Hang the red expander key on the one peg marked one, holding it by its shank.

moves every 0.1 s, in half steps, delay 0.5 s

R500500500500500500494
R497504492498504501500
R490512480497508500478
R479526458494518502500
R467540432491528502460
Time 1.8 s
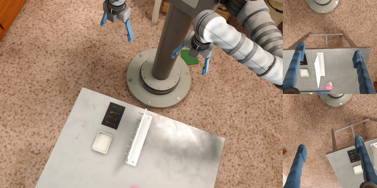C570 R493739408500600500585500448124e437682469 L565729366500600500586500449124e639689337

R457552412487536502500
R450560400486540501480
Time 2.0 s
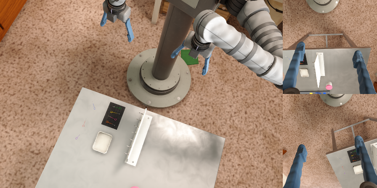C570 R493739407500600500585500448124e437682469 L565729366500600500586500449124e639689337

R448564397484542502500
R447564395483544500478
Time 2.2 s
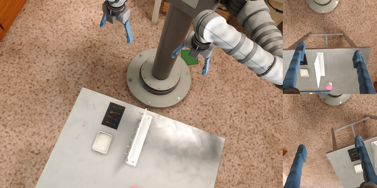C570 R492740405500600499584499445121e437683469 L565729366500600500586500449124e639689337

R447564392480544500500e511560464
R446566393480544500479e514564462
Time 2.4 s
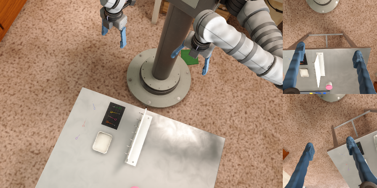C570 R489744399499600496578498437084e437685467 L565729367500600500586500449124e639689337

R447566392482544499500
R446566393480544497480
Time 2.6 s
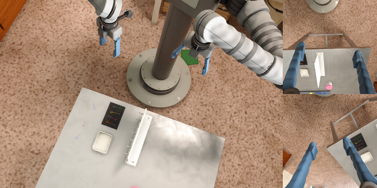C570 R484749390498600492569496428065e438689464 L565729367500600500586500449124e639689337

R448568394479544496500
R448568394479544496488
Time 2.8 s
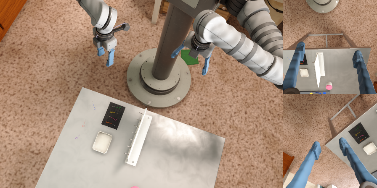C570 R479755380497599488559492419046e439693461 L565729366500600500586500449124e639689337

R448568394478544494500
R447570395478544494500
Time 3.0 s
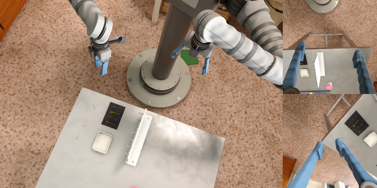C570 R474761370495599483547488413028e440699457 L565729366500600500586500449124e639689337

R448572397477542492500
R451574397477542492500e557568450
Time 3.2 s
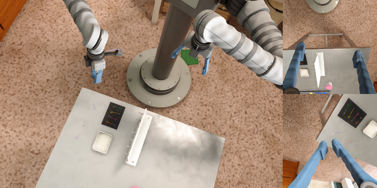C570 R470767361494598479534483408010e442704453 L565729366500600500586500449124e639689337

R453574403478542491500e566566448
R456576411478540491500
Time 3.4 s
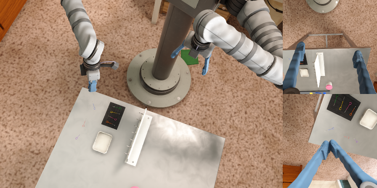C570 R465773351493597475521477405000e445709449 L565729366500600500586500449124e639689337

R464568432482532493500
R477556455486524495500
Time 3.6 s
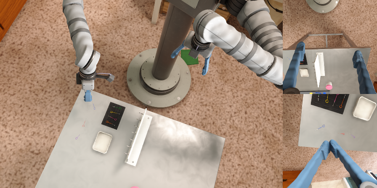C570 R460780342491595470507471405000e449715444 L565729367500600500586500449124e639689337

R488536477490514497500
R494518489
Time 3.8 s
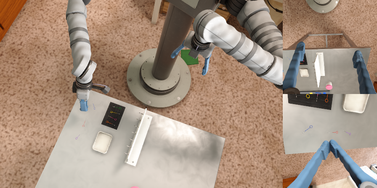C570 R457785335490594467497466406000e454720439 L565729366500600500586500449124e639689337

hold
hold
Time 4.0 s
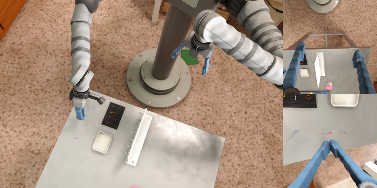C570 R452794325489592462481461410000e461725434 L565729366500600500586500449124e639689337

hold
R502500499
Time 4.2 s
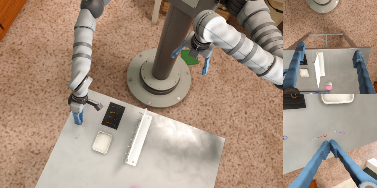C570 R450798321488591460475458413000e466728430 L565729366500600500586500449124e639689337

R509506496
R518512494
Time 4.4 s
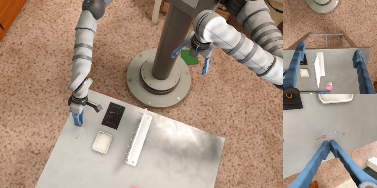C570 R449800321488590459473457414000e468730430 L565729366500600500586500449124e639689337

R524518492
R527520492
R520520493
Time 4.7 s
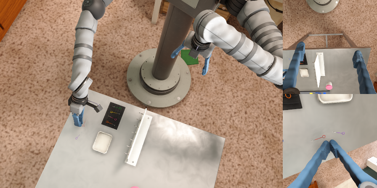C570 R449800321487590458473457414000e468730430 L565729366500600500586500449124e639689337

R510518497
R502516499
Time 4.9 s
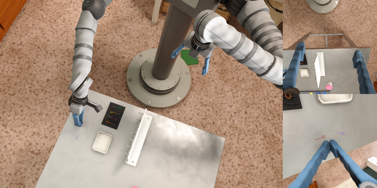C570 R450800320487590458473456414000e468730430 L565729366500600500586500449124e639689337

R500514500
R500512503
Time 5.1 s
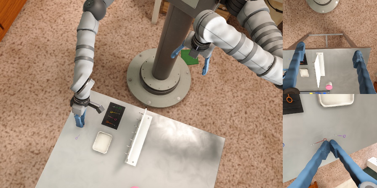C570 R451801320487590458473457414000e469731429 L565729366500600500586500449124e639689337

R499510506502500499500
R501512512506500498500
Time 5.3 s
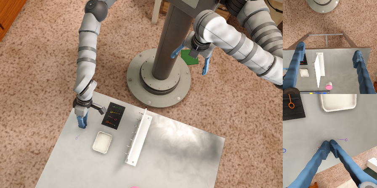C570 R454803319487590458473457414000e471732428 L565729366500600500586500449124e639689337

R500512517508502497500
R502512523510502497500
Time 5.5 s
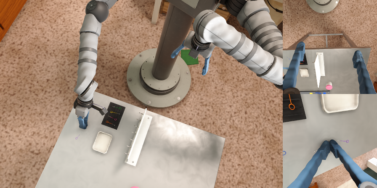C570 R454805319487590458473456414000e471732428 L565729367500600500586500449124e639689337

R500512527512500496500
R501510529515500496500
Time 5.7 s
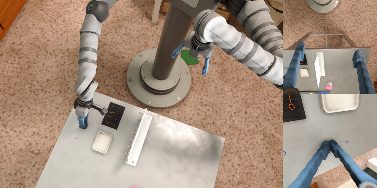C570 R454805319487590458473456414000e471732428 L565729367500600500586500449124e639689337

R501510532516500495500
R501510532516500495500
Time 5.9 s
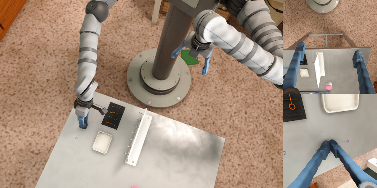C570 R454805319487590458473456414000e471732428 L565729367500600500586500449124e639689337

R501510532515500494500
R501510532514500495500
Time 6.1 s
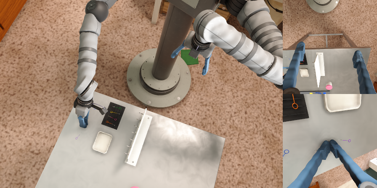C570 R455805321488591461473459413000e471732428 L565729367500600500586500449124e639689337

R501510532514502495500
R501510532512502496500
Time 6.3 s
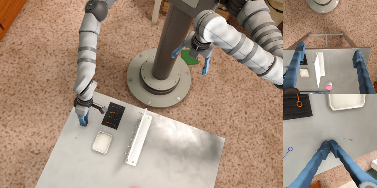C570 R455805322489592463473462412000e470731428 L565729367500600500586500449124e639689337

R501510532510500497500
R501510532
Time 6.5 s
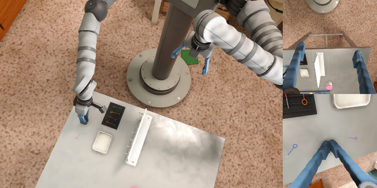C570 R455805325490594469472467410000e470730428 L565729367500600500586500449124e639689337

R500510530
R500510530
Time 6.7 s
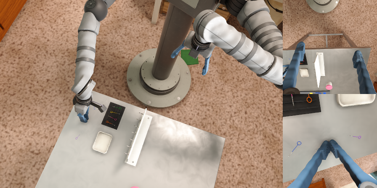C570 R455805328492596472472471408000e470729428 L565729367500600500586500449124e639689337

R501510532
R501510532
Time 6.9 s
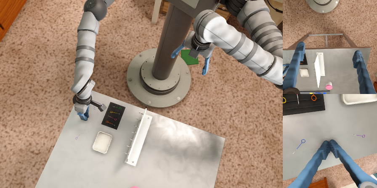C570 R455805330493597475471474408000e470729428 L565729367500600500586500449124e639689337

R503510530
R501510532
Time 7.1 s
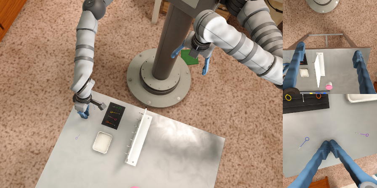C570 R455805333493597478471477407000e468728429 L565729367500600500586500449124e639689337

R501510532
R501510532
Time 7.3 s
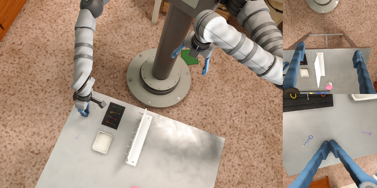C570 R455805334493597478471477407000e465729432 L565729367500600500586500449124e639689337

R501510532
R503510530
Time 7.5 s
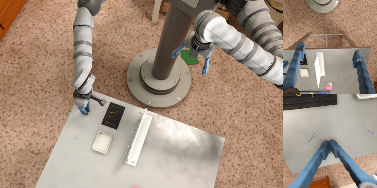C570 R456805337493597478471477407000e462729434 L565729367500600500586500449124e639689337

R501510532e485514526
R501510532
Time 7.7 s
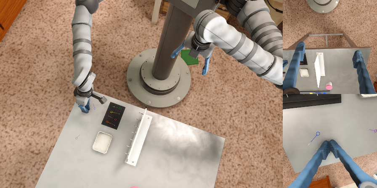C570 R456805340493597478471477407000e460730437 L565729366500600500586500449124e639689337

R501510532
R501510532
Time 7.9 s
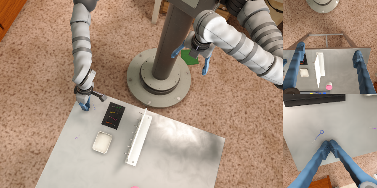C570 R456805342493597478471477407000e458730439 L565729367500600500586500449124e639689337

R501510532
R501510532
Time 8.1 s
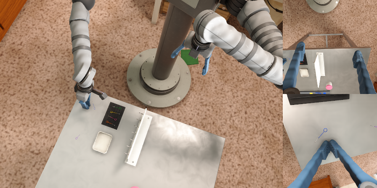C570 R456805345493597478471477407000e456730441 L565729367500600500586500449124e639689337

R501510532
R503510530
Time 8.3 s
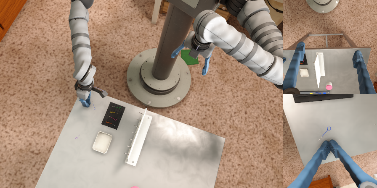C570 R456805347493597478471477407000e454731444 L565729367500600500586500449124e639689337

R503510530
R501510532
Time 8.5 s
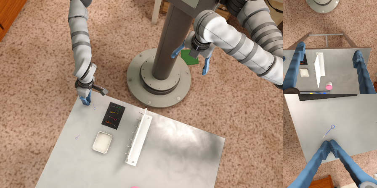C570 R457805349493597478471477407000e453732446 L565729366500600500586500449124e639689337

R501508532
R500508530
